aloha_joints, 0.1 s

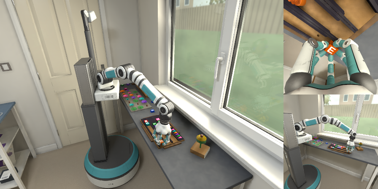R joints 54 65 54 -7 66 42, 446 -573 40, -14 0 -99, -5 -100 1, 30, tips 0 -23 146, 23 -7 147, 12 19 146, -13 19 146, -21 -7 147. Torso joints 647. Base. Camera 274 -1388 776, 7 90 -42, 99 -10 -6
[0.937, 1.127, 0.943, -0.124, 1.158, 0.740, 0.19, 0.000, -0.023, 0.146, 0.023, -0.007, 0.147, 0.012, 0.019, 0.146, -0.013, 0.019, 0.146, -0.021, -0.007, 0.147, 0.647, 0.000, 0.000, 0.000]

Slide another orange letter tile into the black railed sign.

[0.940, 1.129, 0.945, -0.112, 1.151, 0.732, 0.09, 0.000, -0.016, 0.143, 0.011, -0.004, 0.142, 0.007, 0.011, 0.142, -0.008, 0.011, 0.142, -0.010, -0.003, 0.141, 0.647, 0.000, 0.000, 0.000]
